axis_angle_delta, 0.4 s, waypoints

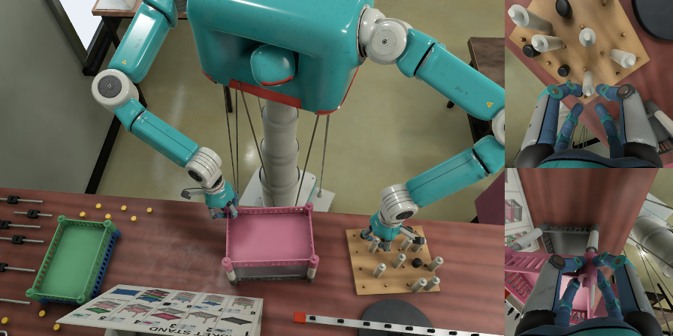R 400 6 166, 3 21 -98, -95 32 4, 17, tips 0 -14 122, 15 0 121, 0 16 122, -16 0 122. L 281 422 115, 0 0 -100, 86 51 0, 31, tips 0 23 123, 22 0 123, 0 -22 123, -22 0 123. Base. Camera 788 326 1168, -46 -27 -85, -42 91 -6

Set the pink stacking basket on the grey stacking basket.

right position: 0.0 0.0 -1.2; rotation: -0.20 0.96 0.22 0.3; gripper: 0.2; thumb: 0.0 3.0 -2.4; index: -3.9 0.0 -3.4; middle: -0.1 -4.2 -4.3; ring: 4.1 0.0 -4.4
left position: 0.0 0.0 0.0; gripper: 3.1; thumb: 0.0 0.0 0.0; index: 0.0 0.0 0.0; middle: 0.0 0.1 0.0; ring: 0.0 0.0 0.0
